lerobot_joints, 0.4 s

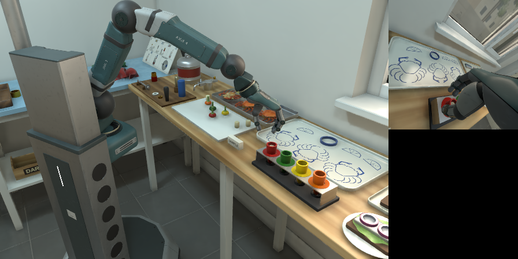R joints 72 22 98 23 0, 255 -569 126, 0 -1 -100, 30 -95 1, 32, tips 15 23 124, 24 70 126, 7 70 126. Torso joints 475. Base. Camera -632 -863 605, 74 48 -46, 53 -85 -4
{"j1.pos": 72.5, "j2.pos": 21.9, "j3.pos": 98.1, "j4.pos": 22.6, "j5.pos": -0.2, "grip.pos": 33, "thumb_x.pos": 15.2, "thumb_y.pos": 23.3, "thumb_z.pos": 124.5, "index_x.pos": 24.0, "index_y.pos": 70.3, "index_z.pos": 125.6, "middle_x.pos": 6.6, "middle_y.pos": 70.2, "middle_z.pos": 125.6, "t1.pos": 474.9, "forward.pos": 0.0, "left.pos": 0.0, "turn_left.pos": 0.0}

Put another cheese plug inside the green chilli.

{"j1.pos": 63.2, "j2.pos": 14.8, "j3.pos": 107.9, "j4.pos": 20.4, "j5.pos": 0.1, "grip.pos": 33, "thumb_x.pos": 15.1, "thumb_y.pos": 23.6, "thumb_z.pos": 124.5, "index_x.pos": 24.0, "index_y.pos": 70.7, "index_z.pos": 125.6, "middle_x.pos": 6.6, "middle_y.pos": 71.1, "middle_z.pos": 125.6, "t1.pos": 474.8, "forward.pos": 0.0, "left.pos": 0.0, "turn_left.pos": 0.0}
